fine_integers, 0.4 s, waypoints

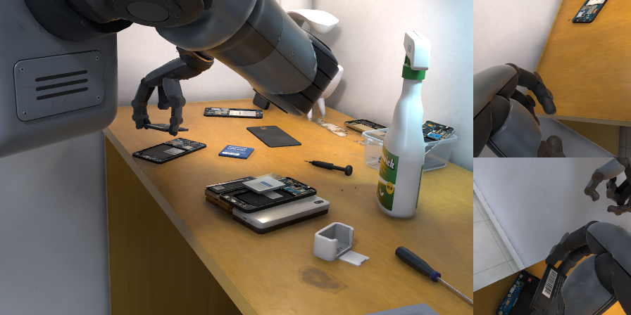R 510 177 61, -15 -2 -99, -4 100 -1, 55, tips 16 11 124, 27 83 125, 6 83 125, -14 43 56. L 541 411 75, 0 1 -100, -99 -16 0, 14, tips 17 -25 108, 26 -68 109, 6 -44 75, -13 -41 67. Base. Camera -295 -581 377, 77 55 -32, 59 -81 4
50954,17746,6145,642,-29863,251,5526,1599,1107,12368,2682,8274,12473,560,8294,12478,-1357,4290,5603,54106,41070,7476,-23870,20338,35,1414,1716,-2507,10755,2584,-6762,10925,560,-4381,7476,-1313,-4054,6685,0,0,0

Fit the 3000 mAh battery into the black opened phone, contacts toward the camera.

50234,17607,4582,56,-29983,204,4023,1799,2507,12268,2682,7579,12408,560,7569,12368,-1347,4294,5595,54109,41109,7441,-23875,20340,33,1410,1657,-2456,10741,2586,-6757,10929,560,-4382,7487,-1316,-4030,6631,4,0,0
